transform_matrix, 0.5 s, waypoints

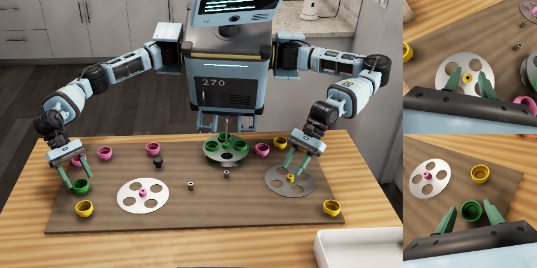R 686 -431 61, 42 51 -75, 77 -64 -1, 62. L 556 254 68, 50 -44 -74, -65 -76 1, 40. Base. Camera 1614 87 920, -82 -10 -57, -12 99 -1
right matrix: 0.488 0.767 0.417 0.686 0.571 -0.642 0.512 -0.431 0.660 -0.012 -0.751 0.061; gripper: 0.062
left matrix: 0.570 -0.649 0.504 0.556 -0.475 -0.761 -0.442 0.254 0.670 0.012 -0.742 0.068; gripper: 0.040
base: 0.000 0.000 0.000

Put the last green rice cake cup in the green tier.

right matrix: 0.488 0.767 0.418 0.687 0.570 -0.642 0.512 -0.431 0.661 -0.011 -0.750 0.046
left matrix: 0.570 -0.649 0.504 0.556 -0.475 -0.761 -0.442 0.253 0.670 0.012 -0.742 0.068
